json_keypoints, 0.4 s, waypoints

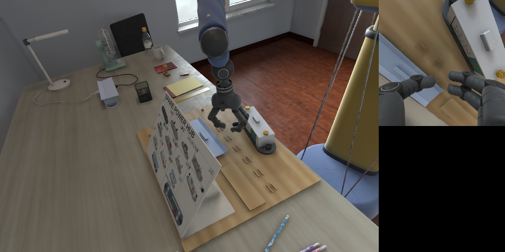R 701 -293 90, -3 6 -100, -48 88 7, 24, tips 0 -24 158, 15 22 160, -15 22 160. Camera 1191 188 707, -41 -64 -65, -77 62 -13
{"arm": {"points": [704.0, -300.5, 209.6, 711.2, -312.1, 88.4, 690.4, -273.8, 91.4], "thumb": [0.0, -24.1, 158.5], "index": [15.2, 21.9, 159.6], "middle": [-15.2, 22.3, 159.9]}}

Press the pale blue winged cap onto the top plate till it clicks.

{"arm": {"points": [758.7, -365.0, 196.3, 770.9, -371.0, 75.1, 731.1, -353.0, 78.1], "thumb": [0.0, -24.0, 158.6], "index": [15.2, 22.2, 159.8], "middle": [-15.2, 22.2, 160.0]}}
